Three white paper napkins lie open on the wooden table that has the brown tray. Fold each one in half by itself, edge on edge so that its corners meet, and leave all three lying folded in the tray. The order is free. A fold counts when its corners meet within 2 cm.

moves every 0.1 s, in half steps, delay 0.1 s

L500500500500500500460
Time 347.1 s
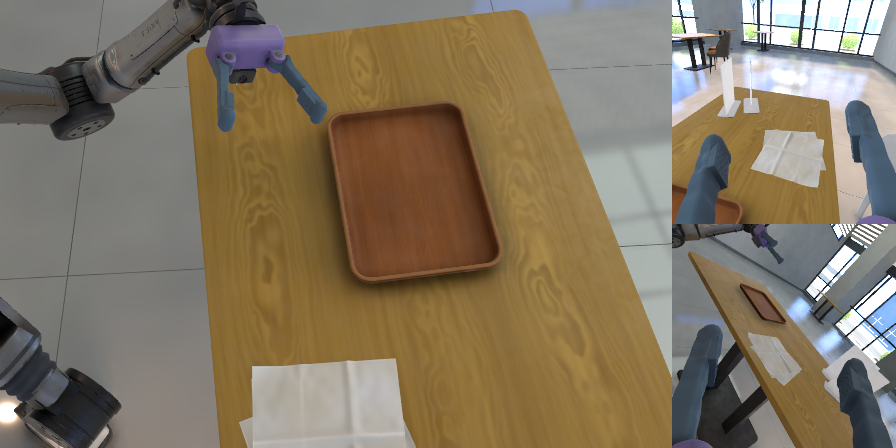C558 R401687261561507579574460446100e306730237 L481682396536507407413468463100e400731445

L500512491504502498460
L503528479508506498460
L504548464514510497460
L505566453520512495460
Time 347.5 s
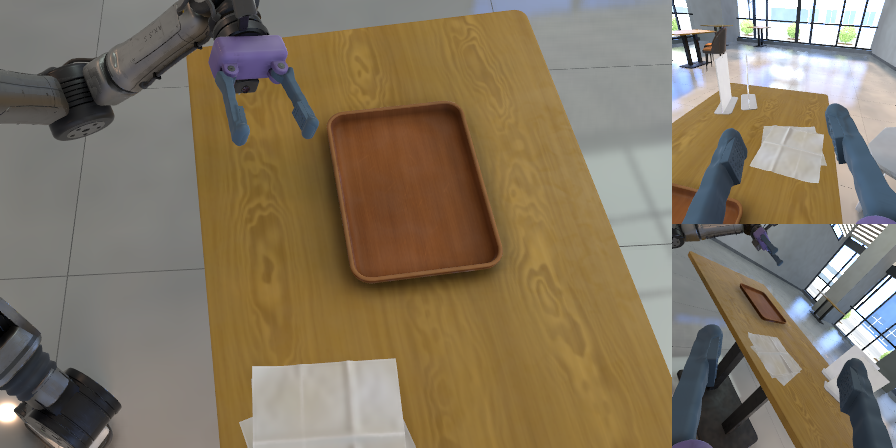C558 R401687261561507579574460446100e306730237 L481688392532512406411471465060e401731445

L506576445523514493462
L507580443526514494500
L507580443526514494500
L507580443526514494500
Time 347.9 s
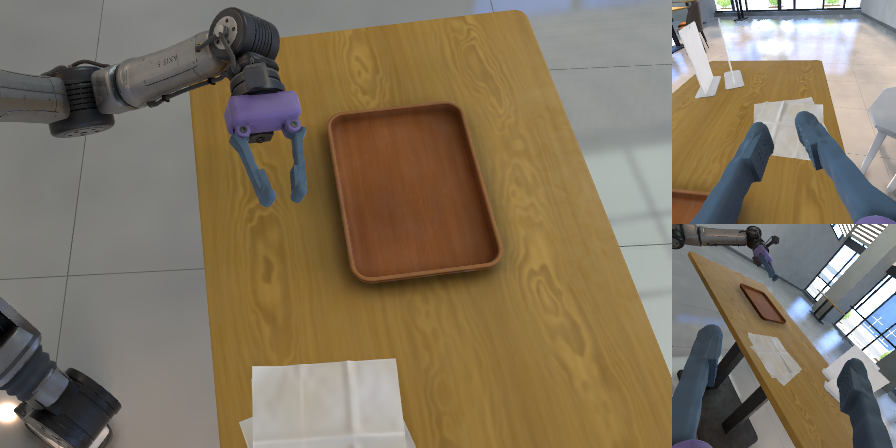C558 R401687261561507579574460446100e306730237 L483705379523528407406482471022e402730444

L507580443524514495500
L507578443523514493500
L507578443525514492500e529496486
L507580443526514494500e531498482
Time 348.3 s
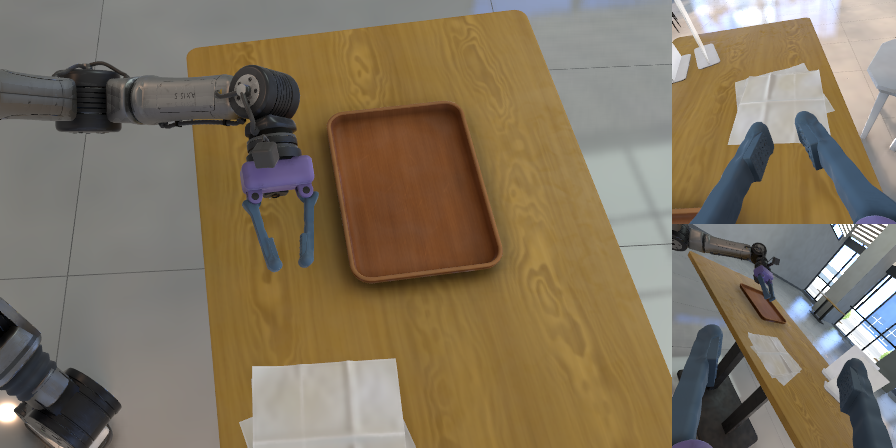C558 R401687261561507579574460446100e306730237 L485723366515544412402492480022e408729442

L506578445524514495500
L506574450524514495500
L505560457520512495500
L504544469513508496500
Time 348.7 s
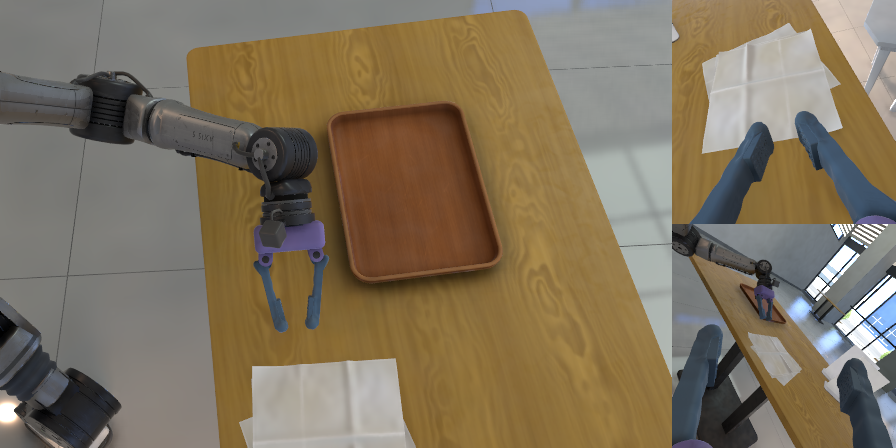C558 R401687261561507579574460446100e306730237 L486738355508558419401498489022e414728439

L502526481508504498500
L501510493
L502502499502500499500
L500500500
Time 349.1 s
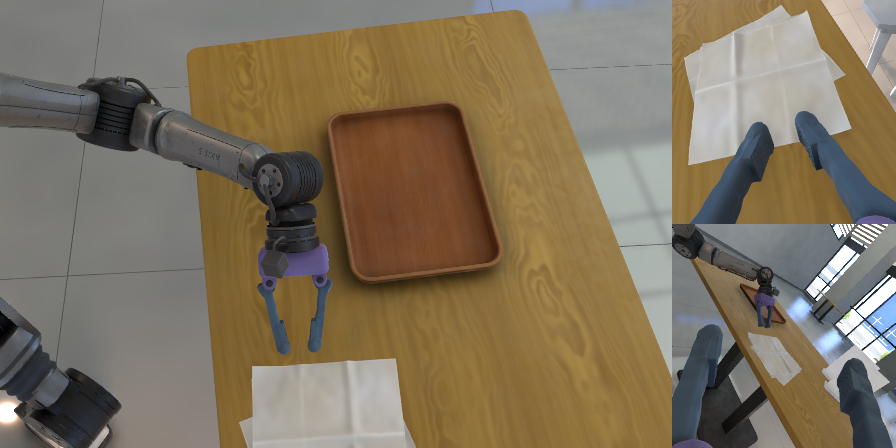C558 R401687261561507579574460446100e306730237 L486743352506562422400500491022e417728437

hold
L503504496
L510514488
L512524483
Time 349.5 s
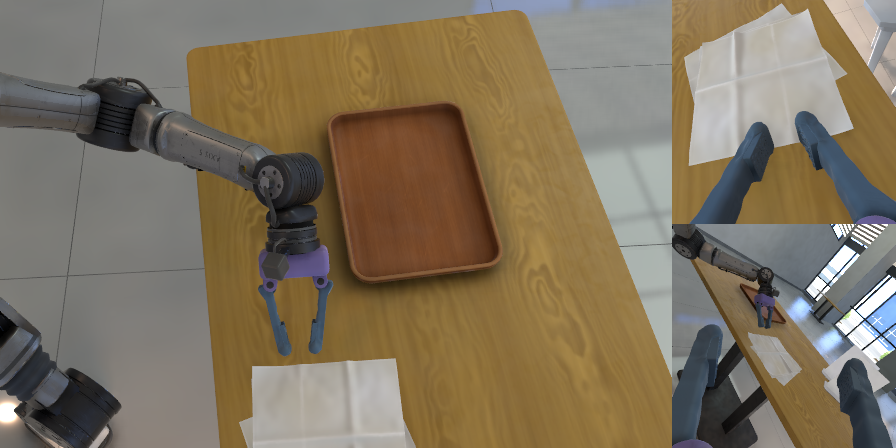C558 R401687261561507579574460446100e306730237 L487743351507562422400500491022e417728436

L512528483
L510526488
L506526495
L502520499e493510490
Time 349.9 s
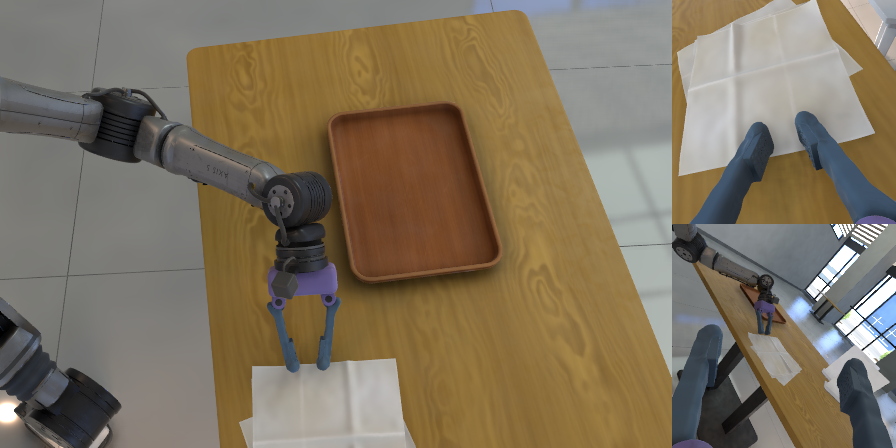C558 R401687261561507579574460446100e306730237 L489750348507562422400500492022e418730433

hold
hold
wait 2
L500502500
L500506500
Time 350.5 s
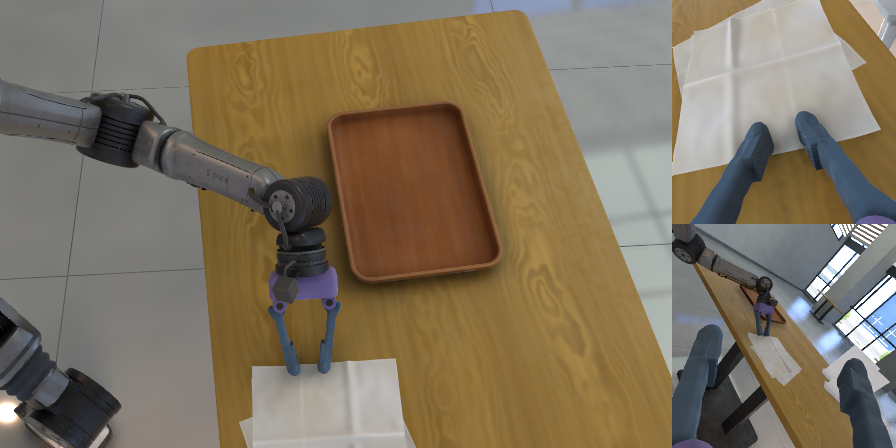C558 R401687261561507579574460446100e306730237 L489751348507562422400500491022e418731432

L500510500
L500510500
L500500500
hold
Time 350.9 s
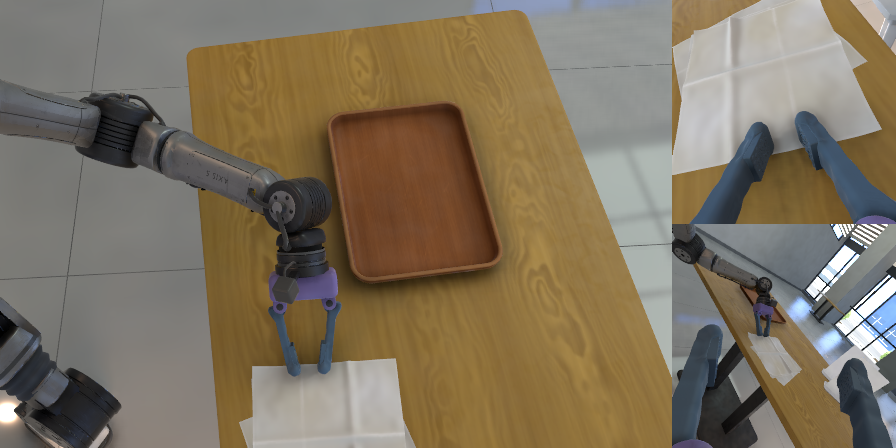C558 R401687261561507579574460446100e306730237 L489752348507562421400500491022e417731432

hold
hold
hold
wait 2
L497502504
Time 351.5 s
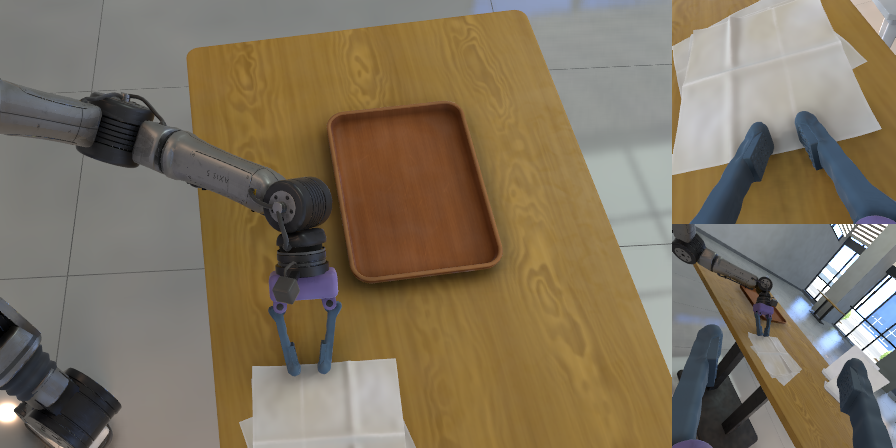C558 R401687261561507579574460446100e306730237 L489752348507562422400500491022e418731432

L485502519500498500500
L471504537500496500500
L461504553498494501500
L456504564498494501500
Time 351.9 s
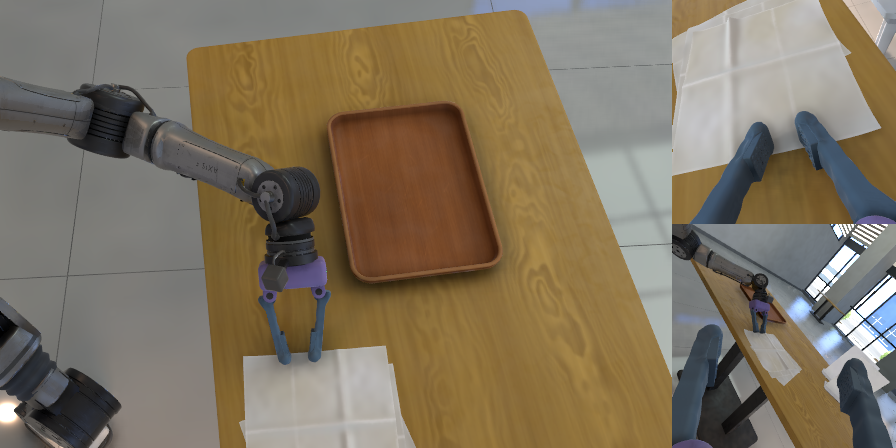C558 R401687261561507579574460446100e306730237 L484752355509561421401500488022e410731439

L454504570500494500500
L458506572501494502500
L466506575
L474506578
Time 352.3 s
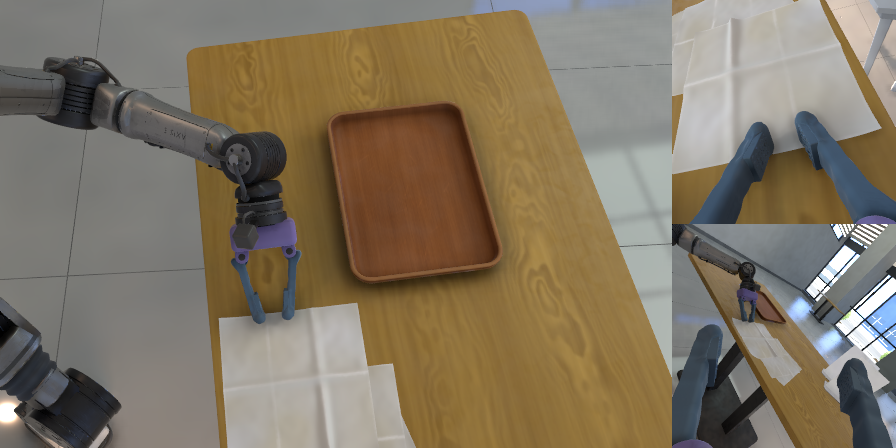C558 R401687261561507579574460446100e306730237 L475752371512561422401500484022e397728449

L482506580
L486506583
L486506583
L487506582
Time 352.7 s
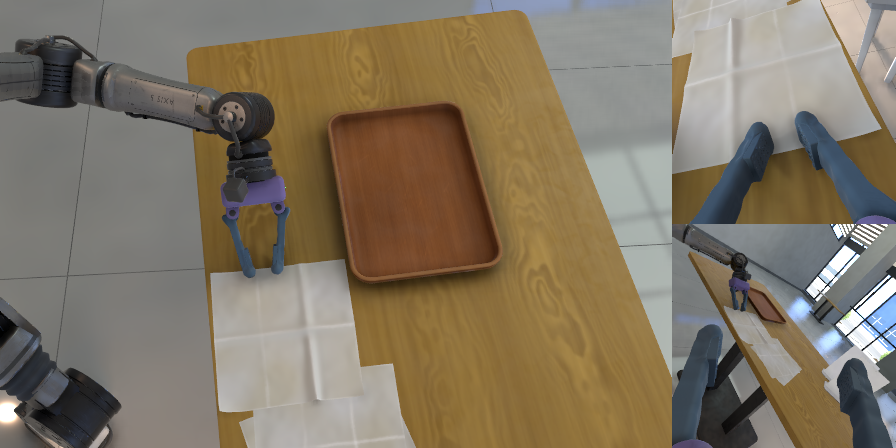C558 R401687261561507579574460446100e306730237 L472752389512561422401500485022e388725455

L488506584
L487506585
L486506583
L487506582
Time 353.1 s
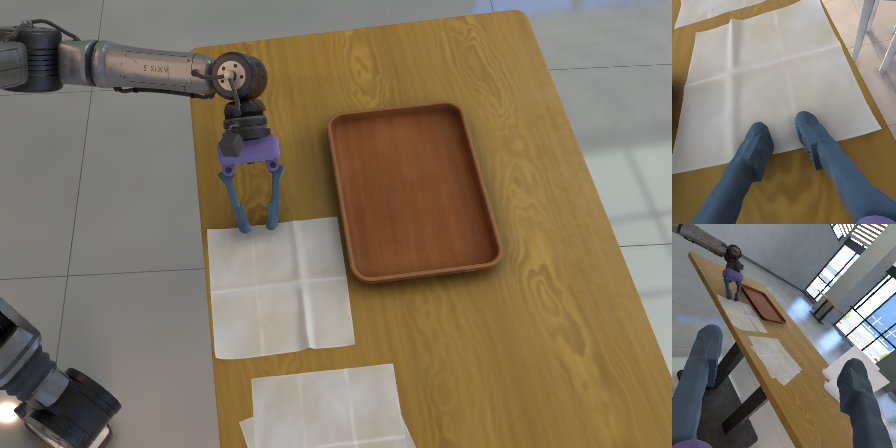C558 R401687261561507579574460446100e306730237 L469752407512561422401500485022e382721459

L487506582
L488506580
L490506565
L492506547
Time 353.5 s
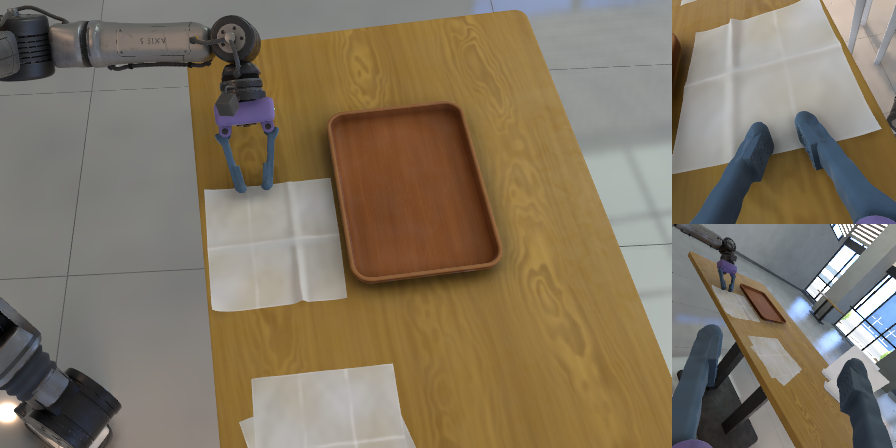C558 R401687261561507579574460446100e306730237 L466752423512561421401500485022e380718461

L496506524
L500506509
hold
hold
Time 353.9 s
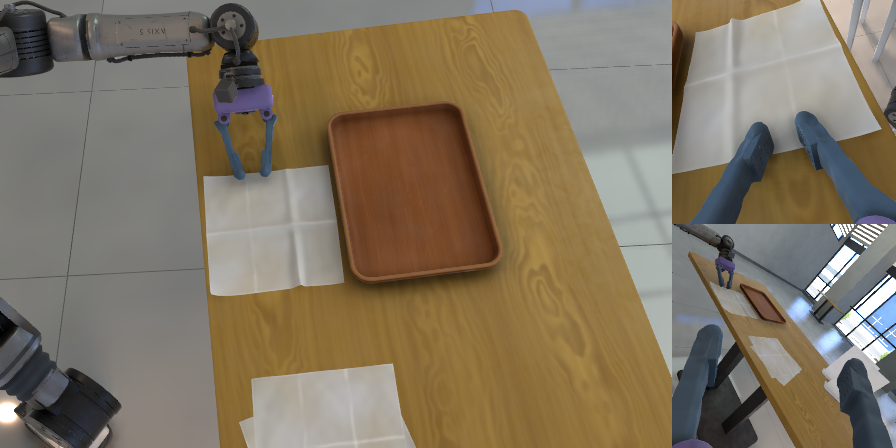C558 R401687261561507579574460446100e306730237 L466752426512561422401500485022e380718462

hold
L501488497
L504474489500500500518
L512474465
L519486444497500499500
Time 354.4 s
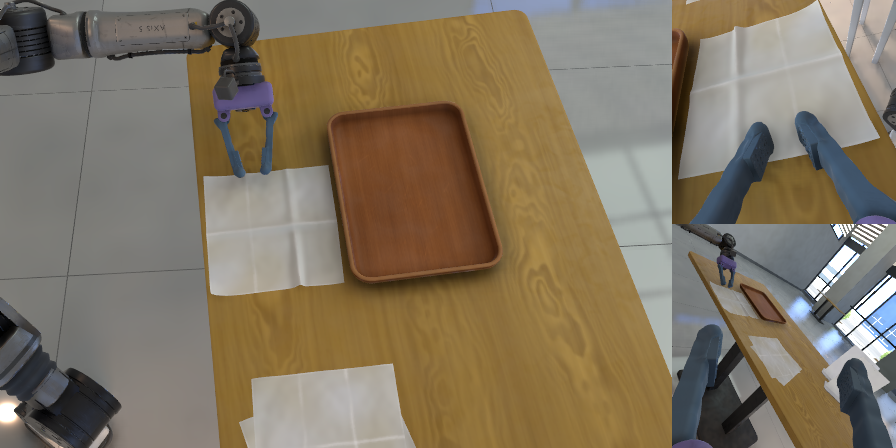C558 R401687261561507579574460446100e306730237 L467748423512561422401500485032e380717462

L523496430496500500500
L525502429496500500500
L522504436
L518504446497500499500
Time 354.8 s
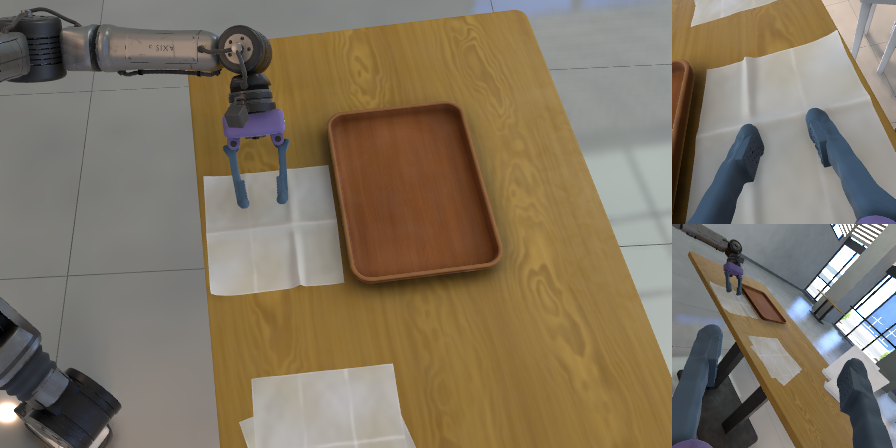C558 R401687261561507579574460446100e306730237 L472748408512559420401499485040e386720460

L513508462
L507516479
L503520492
L500520500
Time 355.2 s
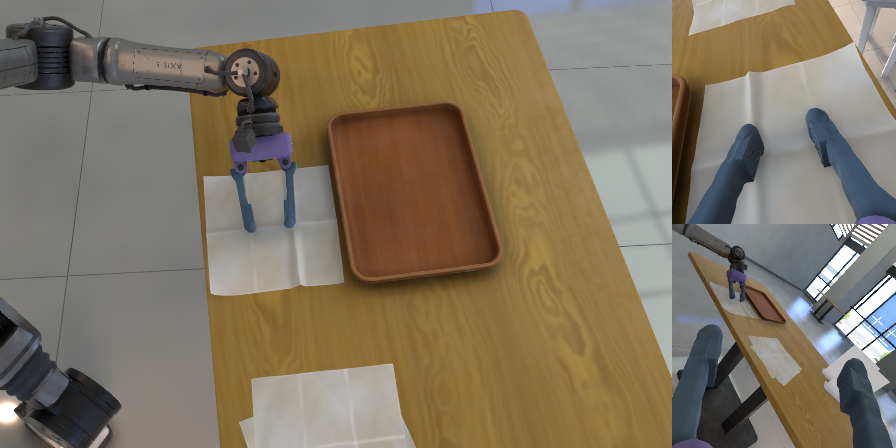C558 R401687261561507579574460446100e306730237 L474750402512558420401500485040e388721458

L498512501
hold
L500508500500500500500
hold
hold
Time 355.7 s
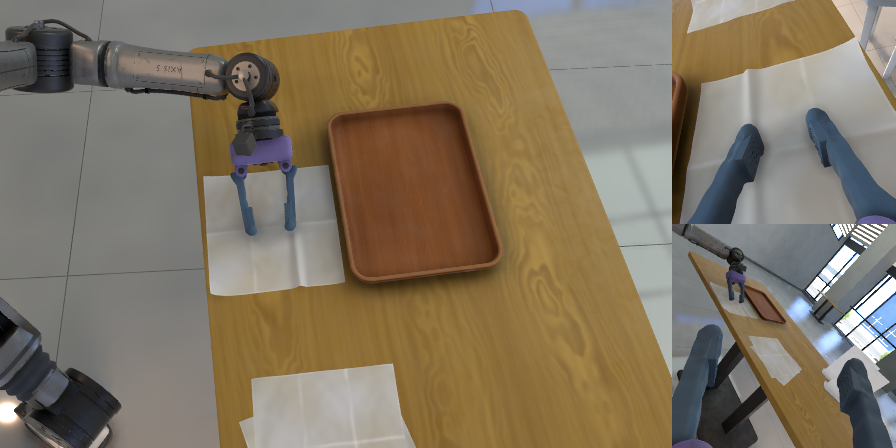C558 R401687261561507579574460446100e306730237 L474751402512558419401500485040e388722458

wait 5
L500506500500500500490
L500508500500500500490
L498508501501500502490
L498506501501498502490
L498506501500500500490
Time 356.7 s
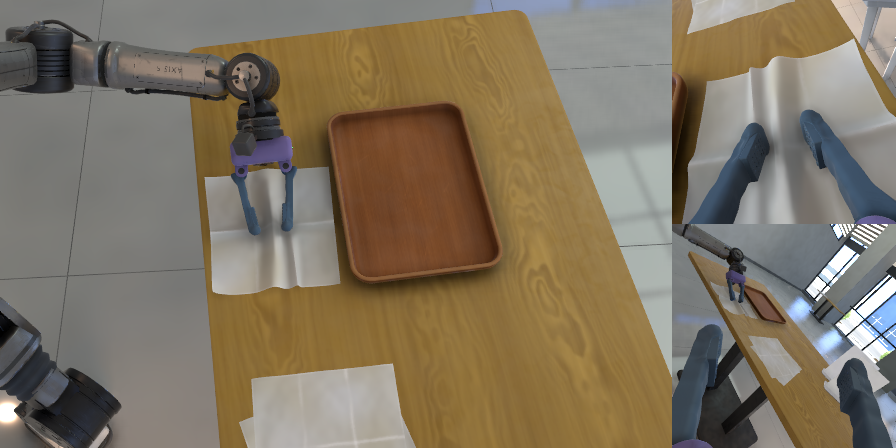C558 R401687261561507579574460446100e306730237 L474751402512557419401500485030e388722458

L498508501500500500490
L500508500501500502490
L501508502503500501490
L500508500502500499491
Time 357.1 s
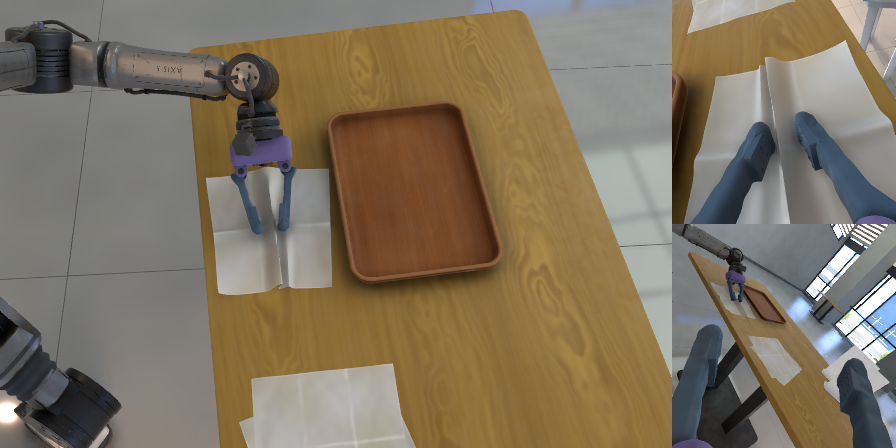C558 R401687261561507579574460446100e306730237 L474752402512557419401500485019e388722458

L498506501500500500495
L498508501501500502495
L498508501501500502495
hold
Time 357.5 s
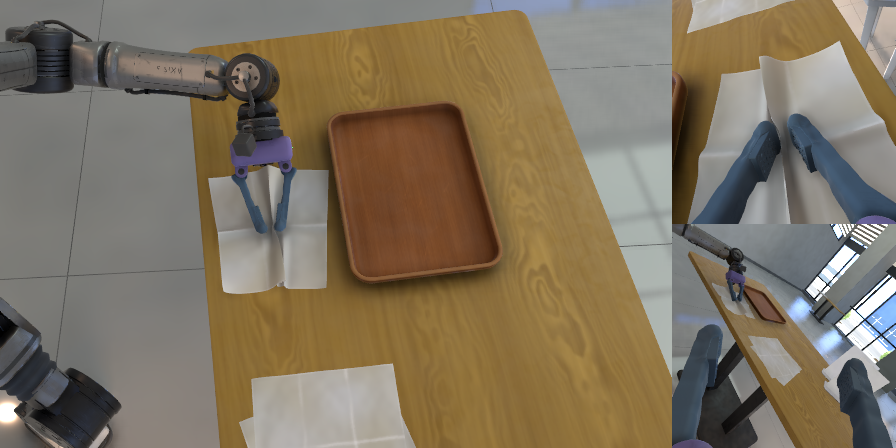C558 R401687261561507579574460446100e306730237 L474752402512558419401500485002e388722458

hold
hold
hold
L501508502
hold
hold
hold
hold
hold
hold
hold
hold
hold
L499506503
hold
L498508501
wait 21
L501506502
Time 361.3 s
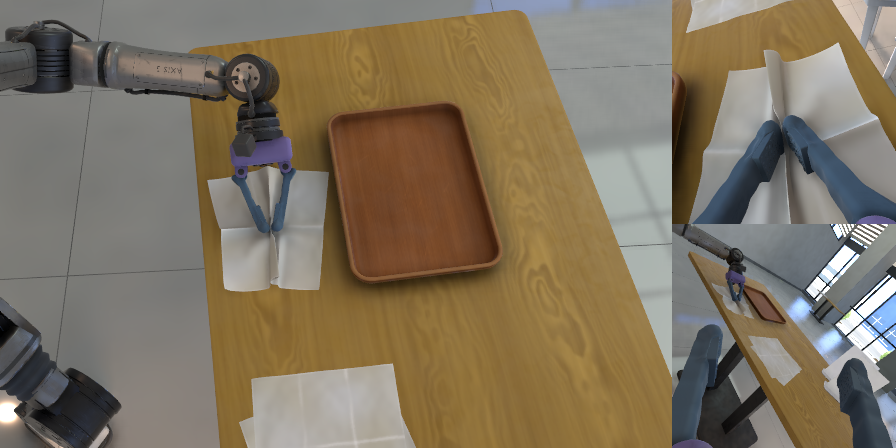C558 R401687261561507579574460446100e306730237 L474752402512558419401500485002e388722458

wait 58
L498506501
hold
hold
hold
hold
hold
hold
hold
hold
L498492501
L498476501
L500464500
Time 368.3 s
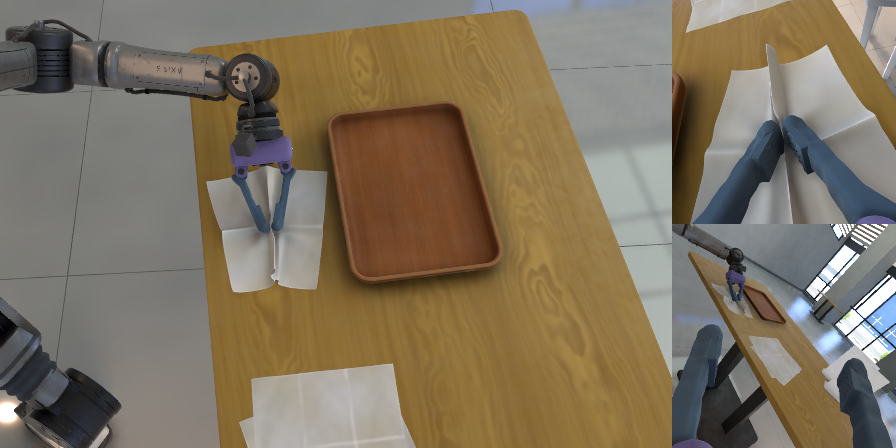C558 R401687261561507579574460446100e306730237 L474751402512558419401500485002e388722458

L500460500
L501458502
L500460500
L500464500
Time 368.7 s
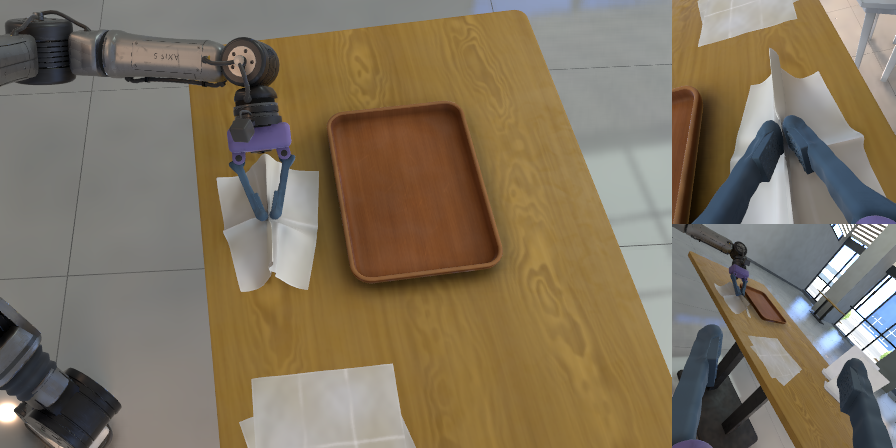C558 R401687261561507579574460446100e306730237 L474743402512558419401500485002e389719460

L500470500
L500484500
hold
hold
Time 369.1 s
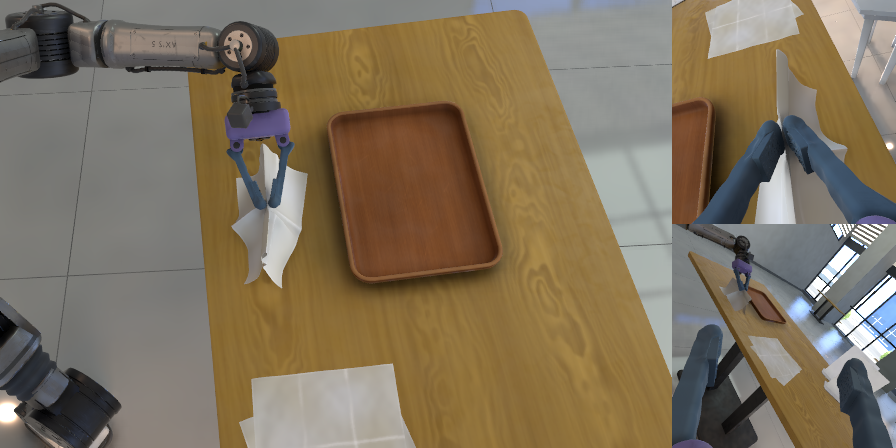C558 R401687261561507579574460446100e306730237 L474736402512558419401500485002e390717461

hold
hold
hold
hold
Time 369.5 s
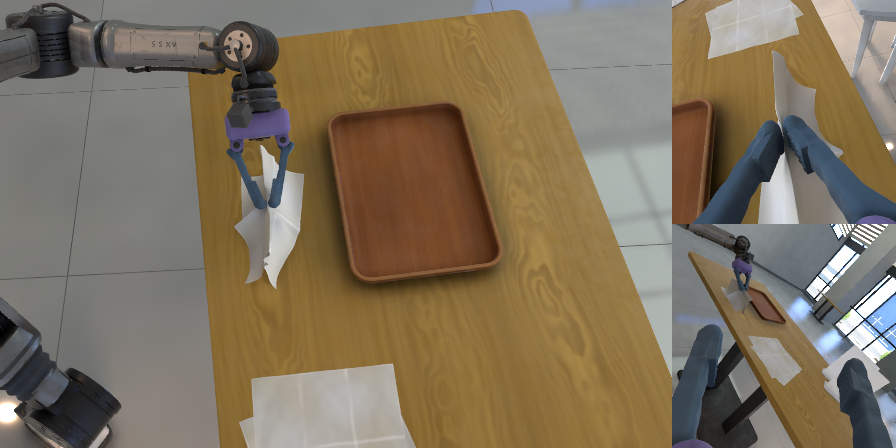C558 R401687261561507579574460446100e306730237 L474736402512558419401500485002e390717461

hold
hold
hold
L500500500500498500500
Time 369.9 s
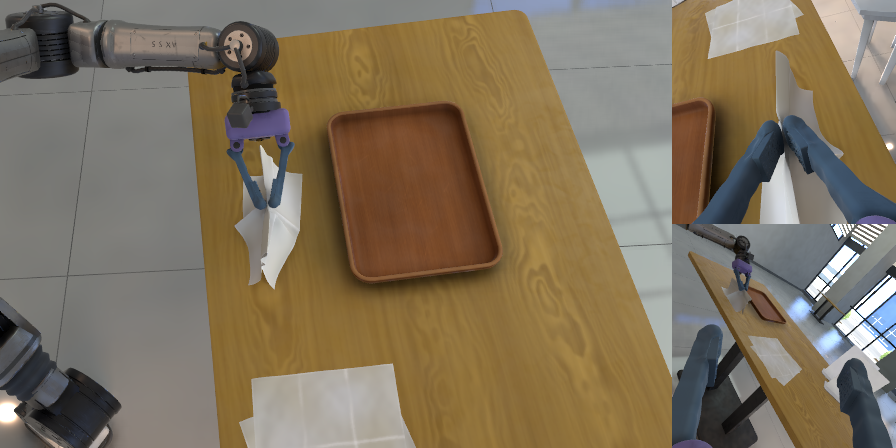C558 R401687261561507579574460446100e306730237 L474736402512558419401500485002e390717461

hold
hold
hold
hold
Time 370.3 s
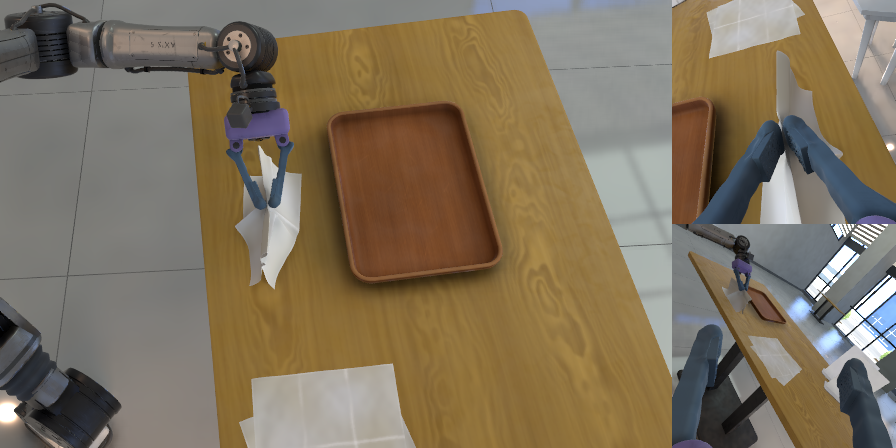C558 R401687261561507579574460446100e306730237 L474736402513558419401500484002e389718461

hold
hold
hold
hold
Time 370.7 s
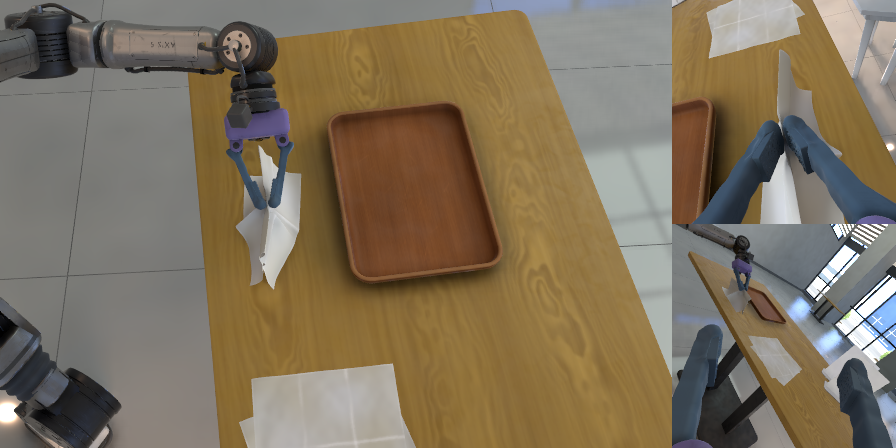C558 R401687261561507579574460446100e306730237 L474736402513558419401500484002e389718461

hold
hold
hold
hold
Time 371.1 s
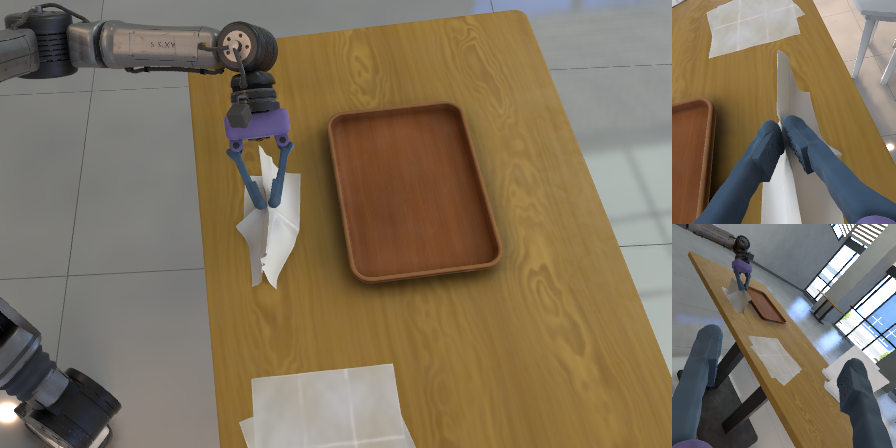C558 R401687261561507579574460446100e306730237 L474736402513558419401500484002e389718461

hold
hold
hold
hold
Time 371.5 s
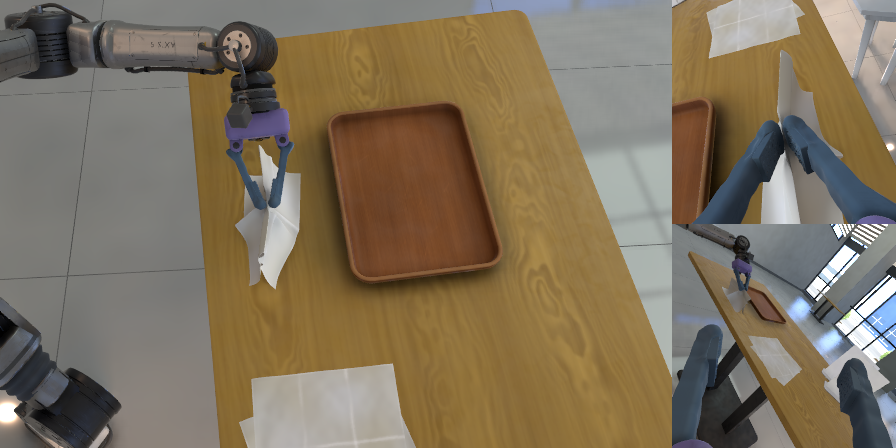C558 R401687261561507579574460446100e306730237 L474736402513558419401500484002e389718461

hold
hold
hold
hold
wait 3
